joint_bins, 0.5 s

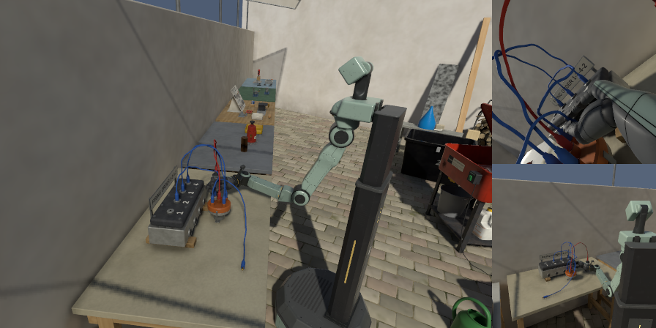R joints -17 16 87 88 -63 9, 548 405 141, -46 89 1, 88 46 9, 3, tips 25 43 148, 32 63 151, 10 67 151, -14 52 67. Torso joints 593. Base. Camera -307 1398 870, 51 -76 -40, -82 -57 4

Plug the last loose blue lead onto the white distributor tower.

128 126 128 129 128 126 0 128 128 128 128 128 128 128 126 127 128 128 128 128 128 128 128
